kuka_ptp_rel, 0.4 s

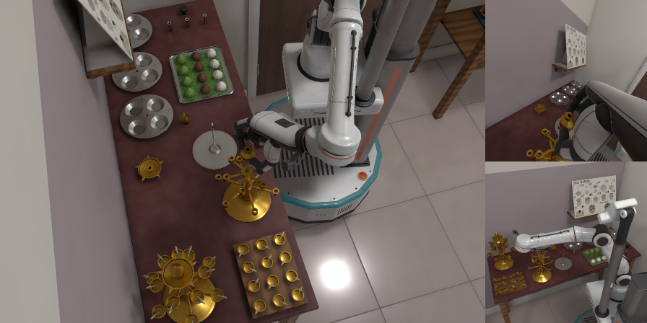R joints -79 24 79 -93 127 101, 367 490 295, 44 5 -89, 48 -85 19, 17, tips 24 39 154, 24 91 156, 9 64 89, -15 61 79, -31 59 72. Torso joints 453. Base. Camera 413 1077 1358, -3 -47 -88, -100 7 0

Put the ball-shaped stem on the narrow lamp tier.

PTP_REL {A1 0.00, A2 0.13, A3 0.50, A4 0.53, A5 -0.70, A6 0.91}
GRIP(1.7)
